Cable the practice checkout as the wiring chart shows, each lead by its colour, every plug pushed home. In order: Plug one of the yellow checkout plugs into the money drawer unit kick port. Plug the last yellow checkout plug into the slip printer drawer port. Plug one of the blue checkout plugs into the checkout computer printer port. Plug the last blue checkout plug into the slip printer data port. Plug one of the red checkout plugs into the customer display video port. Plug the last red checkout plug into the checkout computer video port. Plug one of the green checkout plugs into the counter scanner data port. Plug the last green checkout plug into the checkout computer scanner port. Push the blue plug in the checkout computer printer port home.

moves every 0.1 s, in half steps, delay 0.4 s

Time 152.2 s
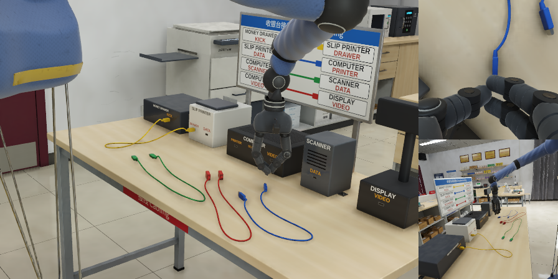C519 R548645621500600500400500506000t500493676i515506677m485505678e560517523

R411460503500492500500t500487501i500512501m500513501e503492514
R407470527500488500500e502498544
R411480548500486500500t500494500e505482575
R414494560498486502500m500503500e501488595
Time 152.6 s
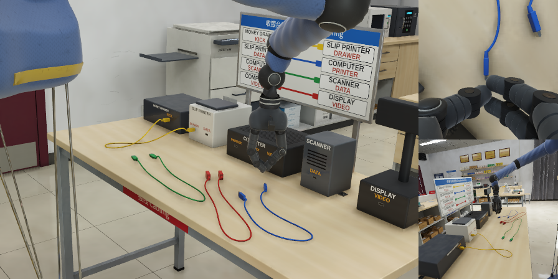C519 R543641620500600500400500506000t500493676i515507677m485506678e560516521

R418504562498486502500e493508596
R420516556500488502500e488522583
R425526545500488500500e485530571
R435530532500490500500
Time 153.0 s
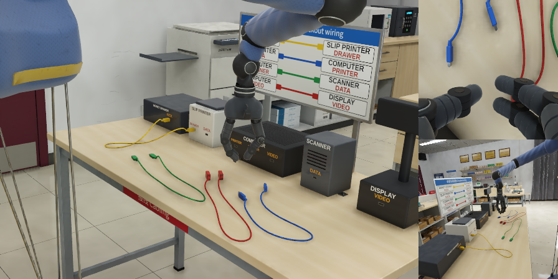C519 R524635625501600501400501498015t500480677i515518678m485518679e561513530

R448528521500492500500
R471514511
R488504503502498500500
R496498500
